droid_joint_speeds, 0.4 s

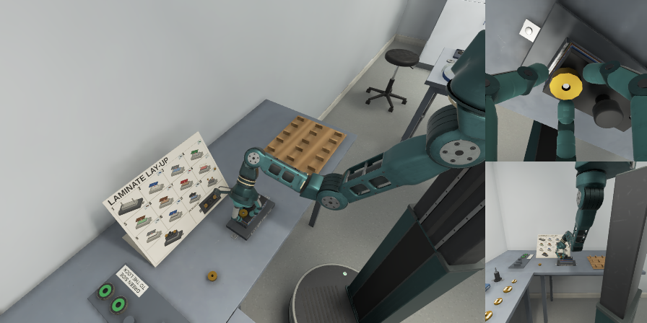R joints 31 27 78 40 -97 105, 505 -174 80, 0 0 -100, -62 -79 0, 39, tips 0 -28 152, 24 14 152, -24 14 152. Torso joints 841. Base. Camera 547 386 934, -5 -69 -72, -100 8 -1

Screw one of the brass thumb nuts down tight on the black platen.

[-0.01, 0.20, -0.33, 0.01, -0.44, -0.76, 0.82, 0.000, 0.013, 0.000, -0.012, -0.006, 0.000, 0.011, -0.006, 0.000, 0.000, 0.000, 0.000, 0.000]
